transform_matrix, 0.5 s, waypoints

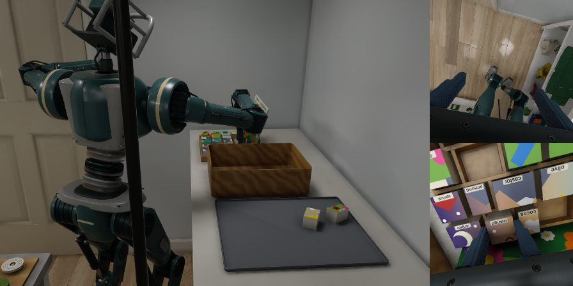R 540 -312 65, 0 0 -100, 91 40 0, 41. L 379 263 191, 0 0 -100, 42 -91 0, 110. Base. Camera -935 -716 630, 88 31 -35, 34 -94 1
right matrix: -0.404 0.915 0.004 0.540 0.915 0.404 -0.002 -0.312 -0.004 0.003 -1.000 0.065; gripper: 0.041
left matrix: 0.907 0.421 -0.004 0.379 0.421 -0.907 -0.004 0.263 -0.005 0.002 -1.000 0.191; gripper: 0.110
base: 0.000 0.000 0.000

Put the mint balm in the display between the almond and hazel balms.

right matrix: -0.404 0.915 0.004 0.539 0.915 0.404 -0.002 -0.312 -0.004 0.003 -1.000 0.072; gripper: 0.056
